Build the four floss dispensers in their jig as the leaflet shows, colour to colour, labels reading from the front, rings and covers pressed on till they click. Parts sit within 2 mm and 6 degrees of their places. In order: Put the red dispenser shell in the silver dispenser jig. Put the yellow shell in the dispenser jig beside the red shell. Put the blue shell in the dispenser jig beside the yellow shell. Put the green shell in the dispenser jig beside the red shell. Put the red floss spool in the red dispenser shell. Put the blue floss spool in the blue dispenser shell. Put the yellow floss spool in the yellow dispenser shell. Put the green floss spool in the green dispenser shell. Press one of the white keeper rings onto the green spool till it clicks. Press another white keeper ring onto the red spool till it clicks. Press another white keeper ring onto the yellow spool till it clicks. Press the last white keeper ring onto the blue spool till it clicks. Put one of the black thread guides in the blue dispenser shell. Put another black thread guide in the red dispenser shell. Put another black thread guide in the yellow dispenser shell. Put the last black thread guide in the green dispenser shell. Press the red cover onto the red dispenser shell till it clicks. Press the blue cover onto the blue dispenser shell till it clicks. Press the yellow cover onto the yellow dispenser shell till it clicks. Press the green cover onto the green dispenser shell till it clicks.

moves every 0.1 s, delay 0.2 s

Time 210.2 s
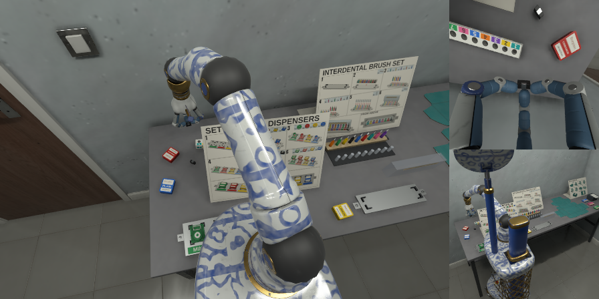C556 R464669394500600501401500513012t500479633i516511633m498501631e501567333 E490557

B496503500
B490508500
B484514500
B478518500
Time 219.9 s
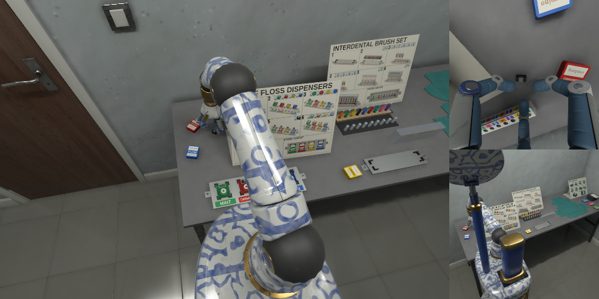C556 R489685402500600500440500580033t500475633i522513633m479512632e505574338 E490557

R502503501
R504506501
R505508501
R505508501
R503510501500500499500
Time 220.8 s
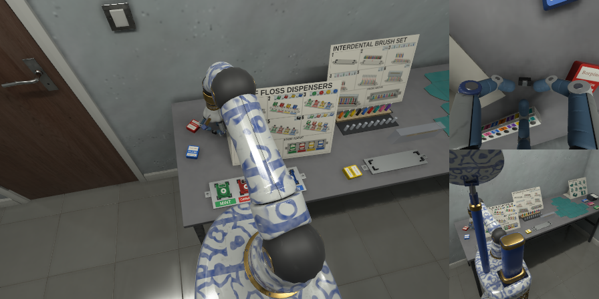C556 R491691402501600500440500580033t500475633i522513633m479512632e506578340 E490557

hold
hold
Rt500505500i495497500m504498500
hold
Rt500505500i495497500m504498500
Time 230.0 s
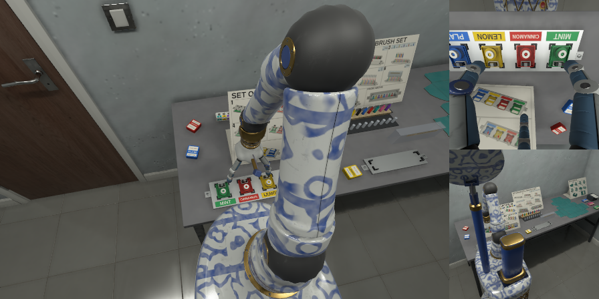C556 R519667343500600500405500531138t500425647i568539647m432539647e529533305 E490557

R454498513500483500500t500504500i491495500m509495500e481507508
R448501519500480501500t500504500i490494500m510494500e480512515
R447503525500480501500t500506500i490494500m510494500
R448504530500479501500t500507500i490494500m510494500
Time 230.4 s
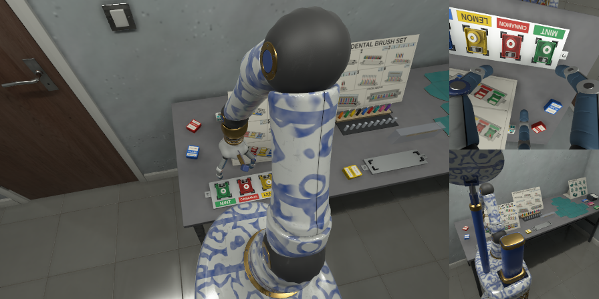C556 R505666346501600500401501512113t500435647i555532647m444532647e522534307 E490557

R455507536500478500500t500508500i490494500m510494500
R463510541501478500500t500508500i490494500m510494500
R471513547501477501500t500508500i496498500m504498500
R478514550501477501500t500508500i496498500m504498500
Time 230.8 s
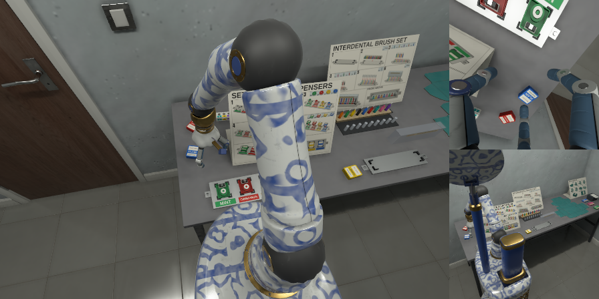C556 R484668358501600499402500481089t500443647i544525647m456525647e514543317 E490557

R484515553501477501500t500509500
R487515555501476501500t500505500
R488515555501476501500t500505500
R489515553501478501500i495497499m505497499
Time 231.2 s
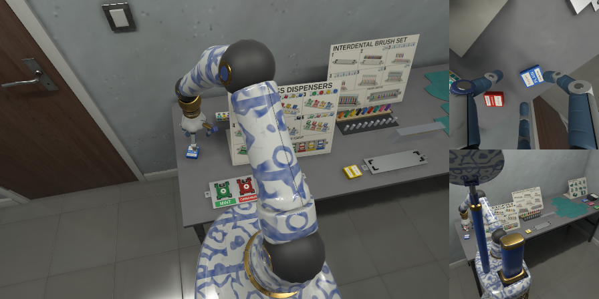C556 R473674379501600499414500449073t500453647i538522647m462522647e510559331 E490557

R492513545502481501500t500502500i499500500m501499500
R494511536502485501500
R496507525501490500500i502501500
R498505516501494500500
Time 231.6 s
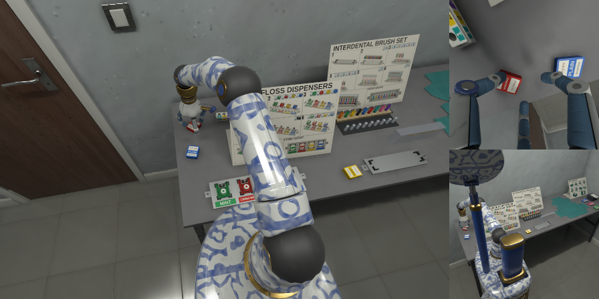C556 R468680401500600498435499424065t500458647i535520646m465520646e508580342 E490557

hold
R501500502
hold
hold
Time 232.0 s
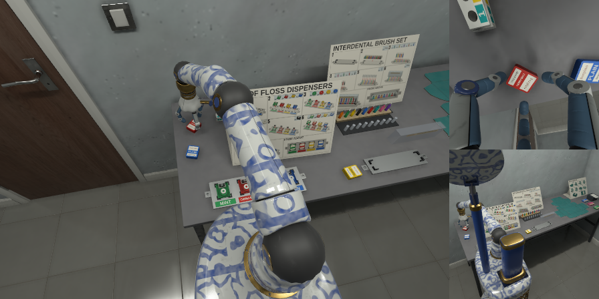C556 R466683408500600499443499418068t500458647i536521646m464520647e506590344 E490557

R499509502501499500500
R499517503
R499519502
R499515501
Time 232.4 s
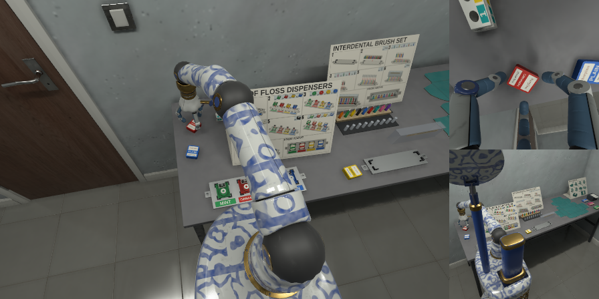C556 R466684409500600500444500417068t500458647i536521646m464520647e506591345 E490557

R500511500
R500507500
hold
hold
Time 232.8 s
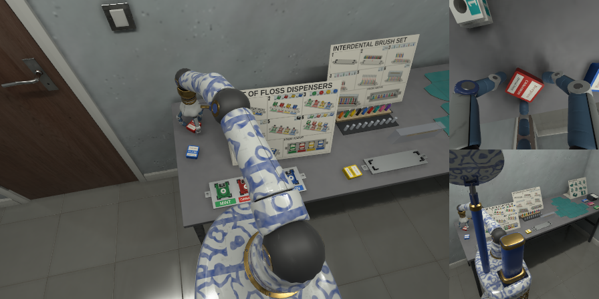C556 R466691409500600500444500417068t500458647i536521646m464520647e505596345 E490557

hold
Rt500505500i496498500m505498500
hold
Rt500505500i496498500m505497500
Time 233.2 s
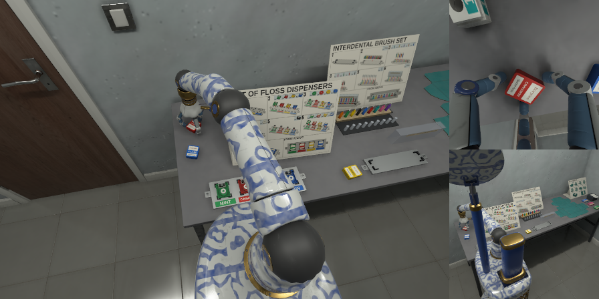C556 R466691409500600500444500417067t500458647i536521646m464520647e505597345 E490557

Rt500505500i496497500m504497500
Rt500505500i496497500m504497500
Rt500505500i496498500m505497500
Rt500502499i498499499m503498499
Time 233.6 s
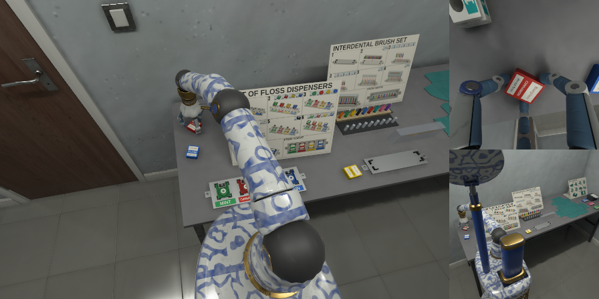C556 R466691409500600500444500417056t500465647i532518646m470517647e505597345 E490557

Rt500505498i493496498m507496497
Rt500508497i489494496m511494495
Rt500509498i488494497m512494496
R500496500m511494497
R500489500t500508498
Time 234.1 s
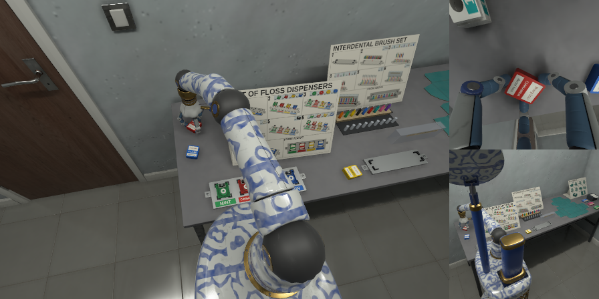C556 R466691409500600500444500417052t500467646i531517646m471516646e505597345 E490557

R501479497500502500500
R503470493500505500500i489494497
R507472483500512500500
R511482469500522500500
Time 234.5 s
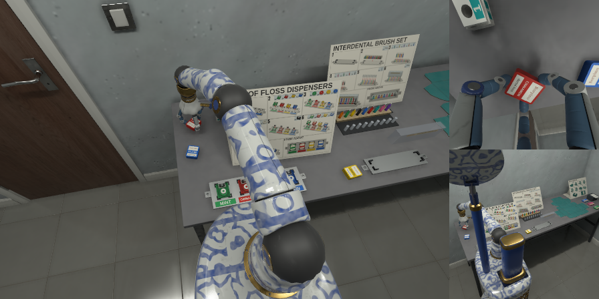C556 R466685408500600500442500418052t500467646i531518646m471516646e506593345 E490557

R515491460499529500500
R517493457499532500500
R517494457499532500500
R516494457499532500500
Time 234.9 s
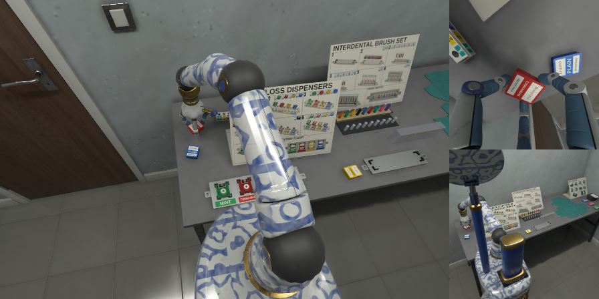C556 R471678395500600501418500442052t500467646i531518646m471516646e510573340 E490557

R517494458499532500500
R519495458499532500500
R521496459499532500500
R523496460499532500500
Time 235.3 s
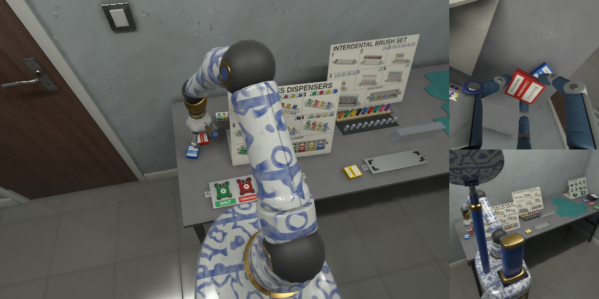C556 R479676377500600501401500486052t500467646i531518646m471516646e511557330 E490557

R525497463499532500500
R528499465498532500500
R530500466498532500500
R531500468499531500500
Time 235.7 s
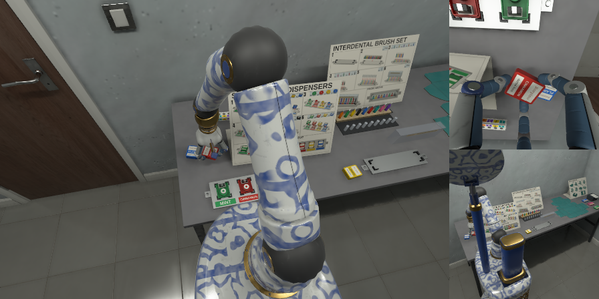C556 R489674360500600501406499533052t500467646i531518646m471516646e512546319 E490557

R532502470499531500500
R534503473499532500500m512495497
R537505475499533500500
R537506476500532500500
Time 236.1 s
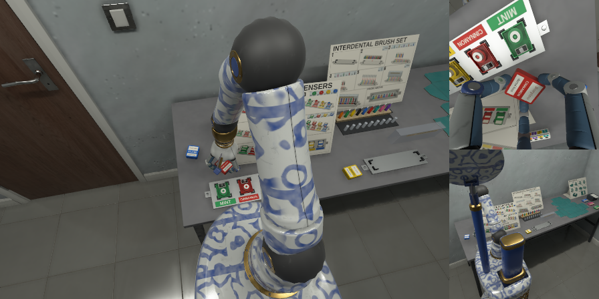C556 R503675347499600500432499573052t500467646i531518646m471516646e515540312 E490557

R533508478499529500500
R527511483499523500500
R518513490500515499500
R509513495500507499500
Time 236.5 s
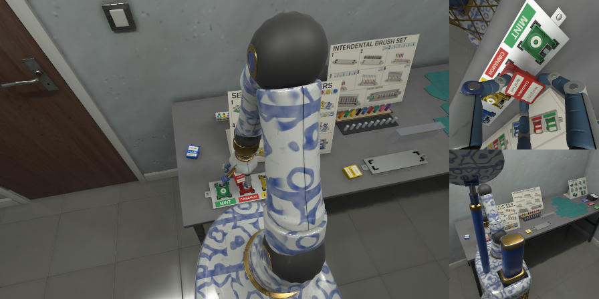C556 R517678337499600500471500596052t500467646i531518646m471517647e520537311 E490557

R502510498
R500505500500500500500
hold
R500499500
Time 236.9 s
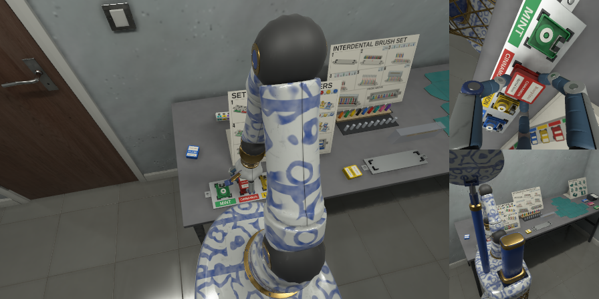C556 R521683335500600500480500598052t500467646i531518646m471517647e522540315 E490557

hold
R499501500498500497500
R497504500494501493500
R497506500494501492500
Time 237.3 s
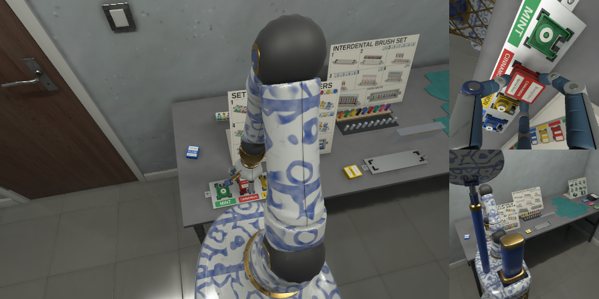C556 R521682335500600500481500598052t500467646i531518646m471517647e522540316 E490557

R499507500497501495500
R501506499
R503503498501500500500
R504502497503500503500i488495497
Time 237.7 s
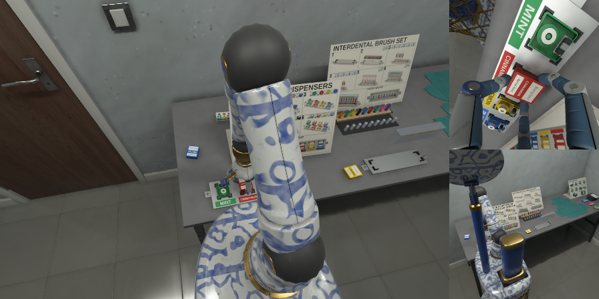C556 R521685334509599493482508598052t500467646i531518646m471517647e512544317 E490557

R504503498505500507500
R503503499505500508500
R501501500
hold
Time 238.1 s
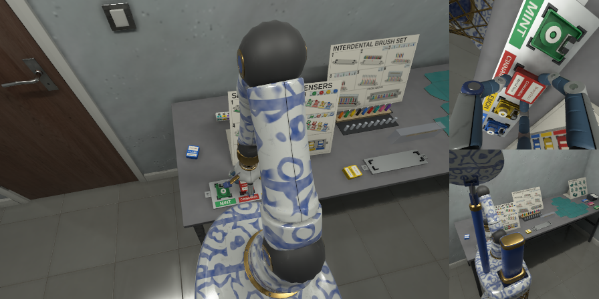C556 R522687334502600498482502598052t500467646i531518646m472517647e517544319 E490557

hold
hold
Rt500505498i491496497m509496497
Rt500502499i497499499m503499499
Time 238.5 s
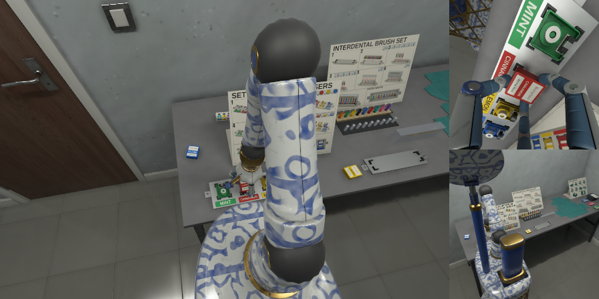C556 R521687334500600500482500598052t500467646i531518646m471517647e522544320 E490557

Rt500499500i501500500m499500500
Rt500499500i501501500m499501500
Rt500498500i501501500m499501500
Rt500497500i502501500m498501500
Rt500496500i503502500m497502500
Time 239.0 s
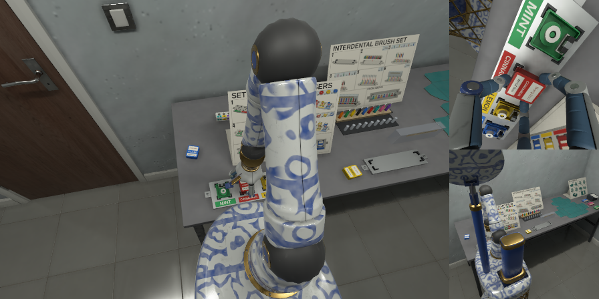C556 R521687334500600500482500598055t500466646i532519646m470518647e523544320 E490557

Rm497502500
Rt500498500i501500500
Ri499500500
R499498500t500499500m499500500
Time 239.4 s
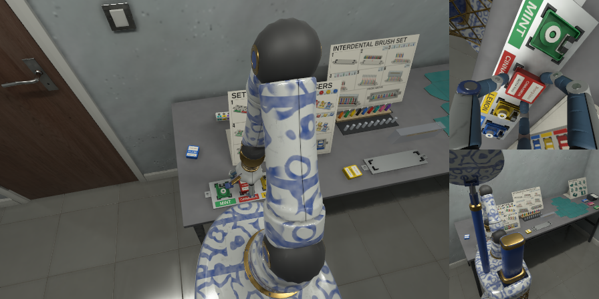C556 R521687334500600500482500598062t500462646i535520646m467520647e523544320 E490557

R499491500
R500484500
R501488500
R500496500
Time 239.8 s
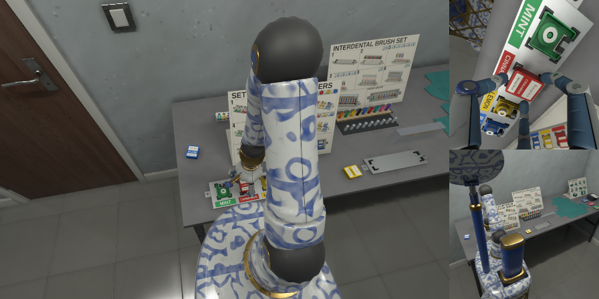C556 R521684334500600500482500598063t500461646i534520646m466520647e522542318 E490557

hold
hold
Rt500502500i498498500m503498500
R501501500t500507500i493496500m508496500
Rt500511500i490494500m511494500
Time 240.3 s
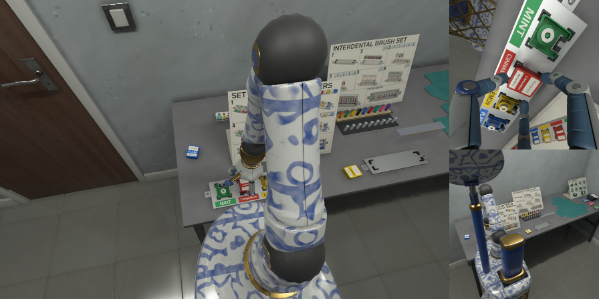C556 R521682334500600500482500598063t500461646i534520646m466520647e522540315 E490557

R500501500t500511500i490494500m511494500
Rt500501500i498499500m503498499
R500501500t500504499i494496498m507496497
R500502500t500504500i497498500m502499500
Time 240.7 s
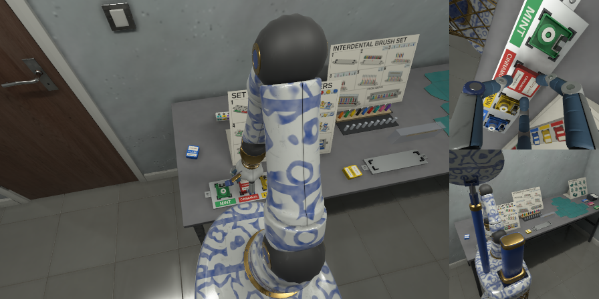C556 R521682334500600500482500598042t500471646i525515647m476514647e522540316 E490557

R500503500t500502500i497498500m503498500
R500506500t500504499i495497498m506497498
R500509499t500499501i501500501m499500501
R500509499t500502499i497498499m503498499
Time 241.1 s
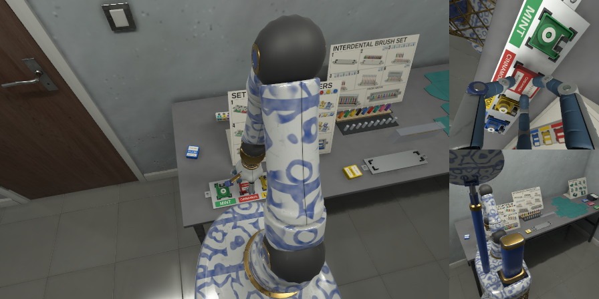C556 R521683334500600500482500598033t500475646i521512646m480512646e522541317 E490557

R500507501t500505499i494496499m505497499
R500502501t500507498i491494497m507495497
R500497501
R500495500t500505499i494496498m505497498
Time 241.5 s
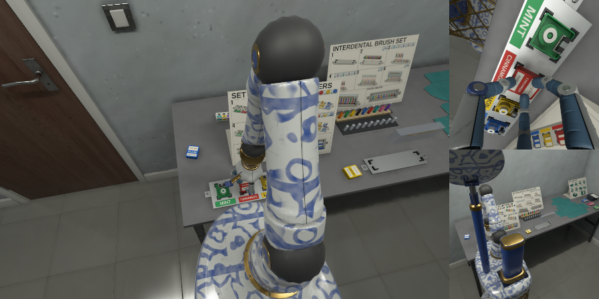C556 R521684334500600499482501598029t500476645i520512645m483511645e522542318 E490557

Rt500495503i508504504m491505504
hold
hold
hold
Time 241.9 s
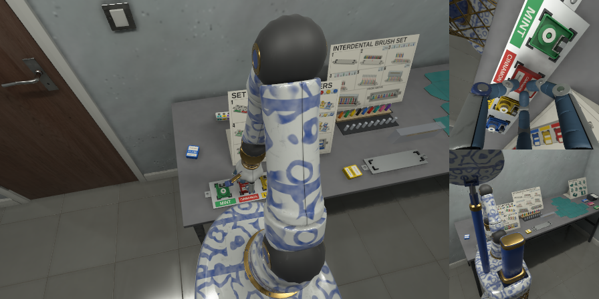C556 R521683334500600500482500598015t500482644i512507643m488507643e522540316 E490557

R497494501500499500500t500496500i504503500m496502500
R493488504500497500500t500491500i508505500m492504500
R483487510500494500500t500486500i512507500m488507500
R472490516500490500500t500485500i513508500m487508500
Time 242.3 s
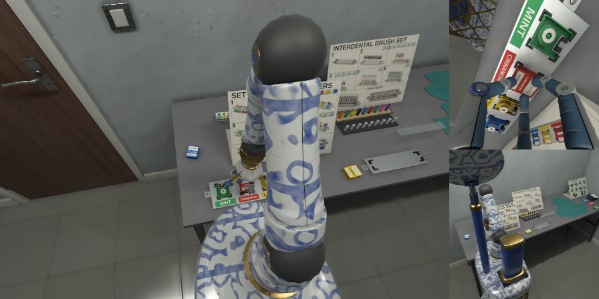C556 R521682334500600500481500598032t500476646i521512647m479512646e522540315 E490557

R461492521500486500500
R455493525500484500500m495503500
R453497529500483500500
R454501531500482500500
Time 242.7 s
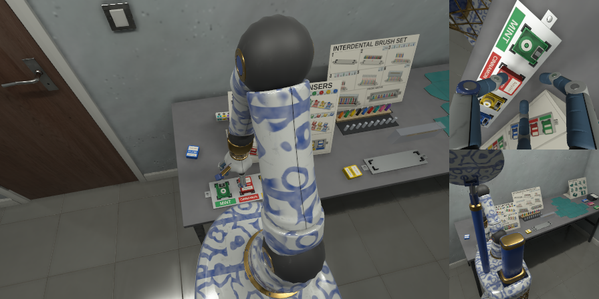C556 R510677340500600500467500595064t500459647i534520647m466520647e515539311 E490557

R455504534501482501500
R457506536501483501500
R458507538501484501500
R459508537501484500500
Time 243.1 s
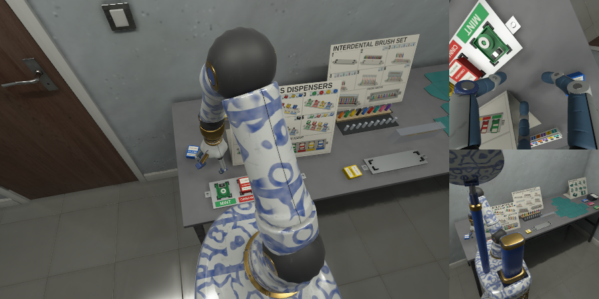C556 R490677354501600500444501583067t500458646i536521647m464521647e506545315 E490557

R466507532501486500500
R474505525501489501500
R482503517501492501500
R489502510500496501500
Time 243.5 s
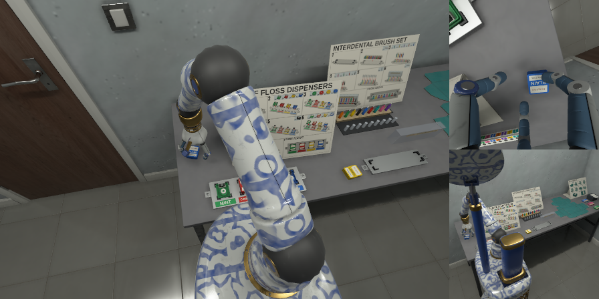C556 R473681369501600499427501568068t500458646i536521647m464521647e499556323 E490557

R495501504500498501500
hold
hold
R501510499501500500500
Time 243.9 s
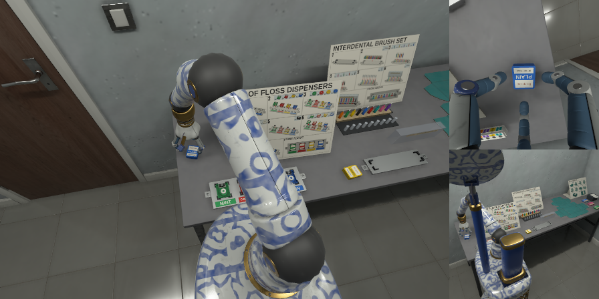C556 R468682374500600499421501562068t500458646i536521647m464521647e497560326 E490557

R501519498
R501520498
R500515499
R500510500
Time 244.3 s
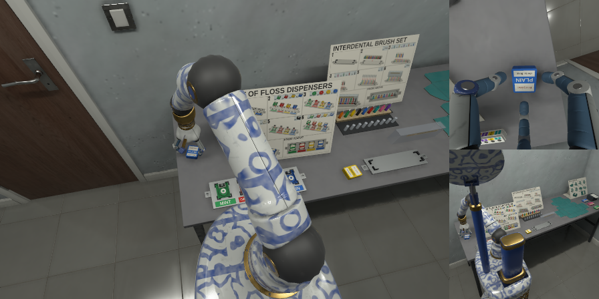C556 R468686374500600500421500562068t500458646i536521647m464521647e496562327 E490557

R500507500
hold
hold
hold
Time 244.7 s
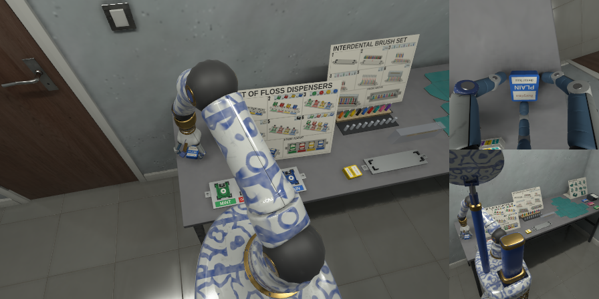C556 R468691373500600500421500562068t500458646i536521647m464521647e495565329 E490557

Rt500505500i496497500m504497500
hold
Rt500505500i496497500m504498500
Rt500505500i496497500m504498500
Rt500505500i495498500m504498500
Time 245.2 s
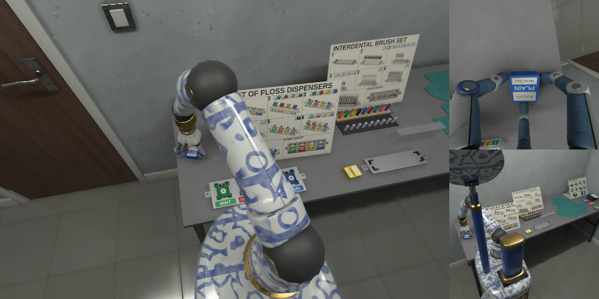C556 R468691373500600500421500562061t500461647i534519647m466519647e495566329 E490557

Rt500505500i495498500m504498500
Rt500502499i497498499m503498499
Rt500505498i493495497m507496497
Rt500508497i489492496m512493496
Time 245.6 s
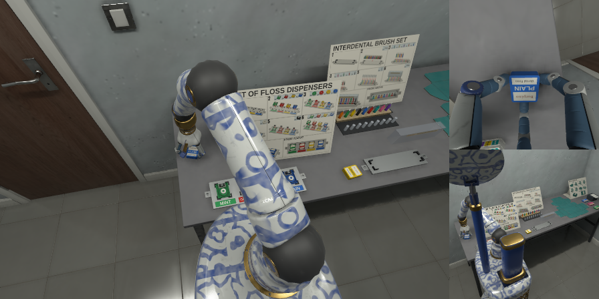C556 R468691373500600500421500562055t500465647i531518647m469518647e495565329 E490557

Rt500509498
R500496500m510494497
R500489500i489494497
R502480498
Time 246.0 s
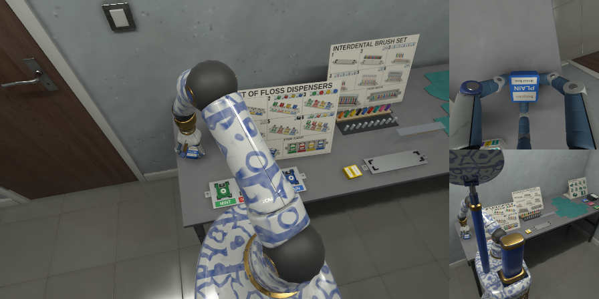C556 R468691373500600500421500562052t500466646i530517646m471517646e495566329 E490557

R506470495500499500500
R518469487500497500500
R534478474499494500500
R545486466499492500500
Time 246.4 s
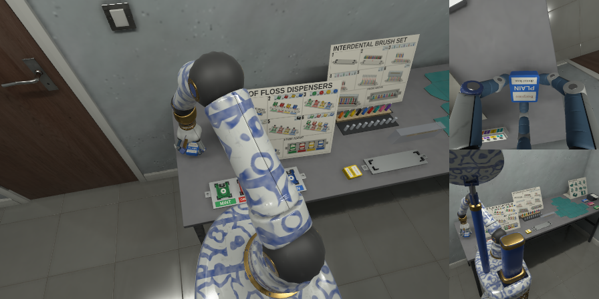C556 R470681372500600501420499561052t500466646i530517646m471517646e497559325 E490557

R550489463499491499500
R552490464500492499500
R554491466499492499500
R557494472499493499500
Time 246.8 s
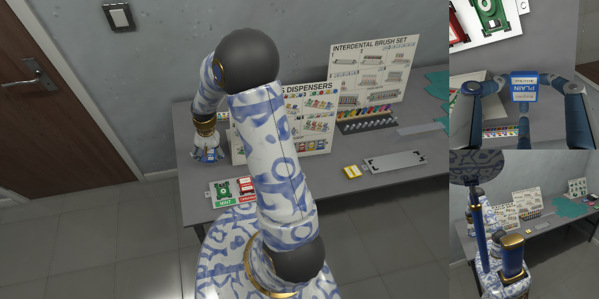C556 R489675358500600501414499551052t500466646i530517646m471517646e509546318 E490557

R561497479499494499500
R562499485499495500500
R564501490499495500500
R566503493499496499500
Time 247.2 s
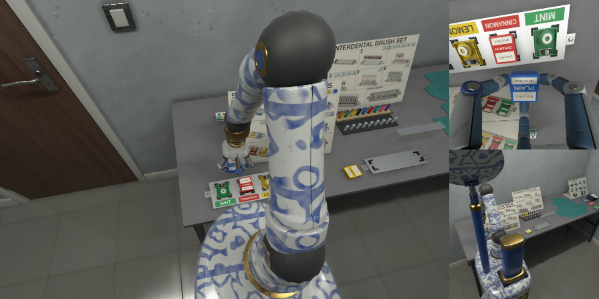C556 R513672347499600501409499542052t500466646i530517646m471517646e523537312 E490557

R565505495499497499500
R564506496500497499500i490493497m510495498
R564507497500497499500
R557510497500497499500
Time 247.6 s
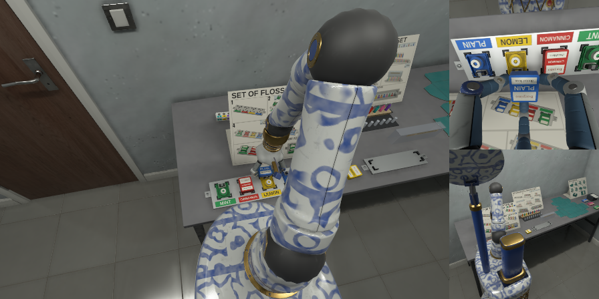C556 R540674344499600500407499537052t500466646i530517646m471517646e540536311 E490557

R546513497500498499500
R530514499500499499500
R514513499
R504509500
